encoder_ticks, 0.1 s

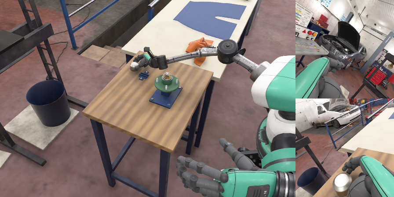R joints 116 43 -117 63 42 -49 149, 813 -414 880, 78 12 -61, 16 -99 0, 62, tips 15 8 124, 24 85 125, 6 86 125, -10 40 66, -22 39 60. L joints 67 77 28 114 83 -88 91, 401 382 1322, 73 -64 -25, -68 -71 -17, 96, tips 15 12 123, 21 -106 124, 4 -106 125, -13 -107 122, -28 -104 102. Torso joints 131. Base. Camera 440 675 1763, 19 -68 -71, -97 -25 -1
3371,2537,721,2767,2530,1486,3739,62,15,8,124,24,85,125,6,86,125,-10,40,66,-22,39,60,2814,2928,2371,3349,2987,1047,3082,96,15,12,123,21,-106,124,4,-106,125,-13,-107,122,-28,-104,102,131,0,0,2048

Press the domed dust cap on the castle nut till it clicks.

3371,2537,721,2768,2530,1486,3739,53,15,14,124,24,80,125,6,81,125,-10,40,66,-21,39,60,2814,2928,2371,3349,2988,1047,3082,96,15,12,123,21,-106,124,4,-106,125,-13,-107,122,-28,-104,102,131,0,0,2048
